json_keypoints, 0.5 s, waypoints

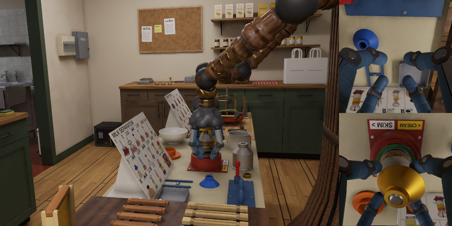R 550 103 954, -1 0 -100, 69 72 -1, 69, tips 0 -44 178, 44 1 178, 0 44 177, -43 0 177. L 511 421 948, 0 -1 -100, -72 69 0, 46, tips 0 33 179, 32 0 179, 0 -33 179, -32 0 179. Base. Camera 382 1612 1337, 22 -96 -19, -98 -22 -3
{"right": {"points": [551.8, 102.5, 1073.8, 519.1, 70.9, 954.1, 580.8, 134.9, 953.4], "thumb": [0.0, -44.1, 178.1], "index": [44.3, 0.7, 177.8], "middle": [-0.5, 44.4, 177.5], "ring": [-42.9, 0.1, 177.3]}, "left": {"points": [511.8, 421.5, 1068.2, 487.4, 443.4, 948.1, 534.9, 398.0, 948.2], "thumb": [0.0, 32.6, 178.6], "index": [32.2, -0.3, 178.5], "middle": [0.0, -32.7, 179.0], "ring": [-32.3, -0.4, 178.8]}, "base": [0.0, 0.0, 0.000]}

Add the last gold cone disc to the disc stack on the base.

{"right": {"points": [551.0, 102.5, 1048.5, 518.2, 70.7, 928.7, 580.9, 135.7, 928.3], "thumb": [0.0, -45.1, 178.5], "index": [44.6, -0.1, 178.8], "middle": [0.5, 45.0, 178.5], "ring": [-46.2, -0.6, 178.9]}, "left": {"points": [511.6, 421.5, 1068.2, 487.4, 443.3, 948.1, 534.8, 398.0, 948.2], "thumb": [0.0, 32.9, 178.7], "index": [32.5, -0.3, 178.6], "middle": [0.0, -33.2, 178.7], "ring": [-32.6, -0.4, 178.9]}, "base": [0.1, 0.1, 0.000]}
